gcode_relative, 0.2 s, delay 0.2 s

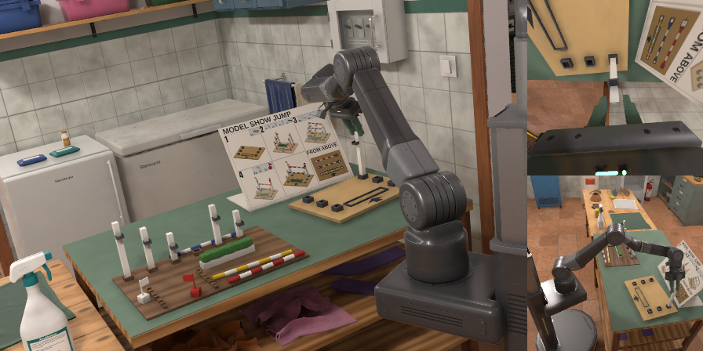R 578 -513 186, -10 -41 -91, 97 -24 0, 28. Base. Camera -603 1297 763, 64 -71 -30, -77 -62 -16

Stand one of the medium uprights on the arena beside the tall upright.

G91 G1 X7.1 Y46.2 Z0.8 A-0.2 B0.0 C6.3 S31.0
